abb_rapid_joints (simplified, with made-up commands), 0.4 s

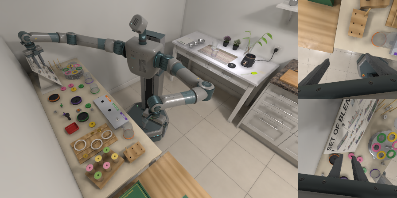R joints 109 68 -88 57 -95 110 -97, 557 -720 266, 0 0 -100, -100 8 0, 30. L joints 103 61 -94 101 -82 96 -139, 580 405 178, 0 0 -100, 0 -100 0, 128. Torso joints 684. Base. Camera 1069 652 1048, -60 -35 -72, -51 86 0
T_ROB_R: MoveAbsJ [109.1,68.2,-88.3,57.4,-94.9,110.0,-96.8], v10, fine, tool0;
T_ROB_R: g_MoveTo 30.4;
T_ROB_L: MoveAbsJ [103.0,60.8,-94.2,101.3,-82.5,95.7,-139.3], v10, fine, tool0;
T_ROB_L: g_MoveTo 128.0;
Set_torso [684.1];
Set_base [0.0,0.0,0.0];

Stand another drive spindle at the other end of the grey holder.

T_ROB_R: MoveAbsJ [109.1,68.2,-88.3,57.1,-94.9,109.9,-97.0], v400, fine, tool0;
T_ROB_L: MoveAbsJ [103.0,60.7,-94.2,101.3,-82.4,95.8,-139.2], v400, fine, tool0;
Set_base [22.6,-39.6,-8.3];
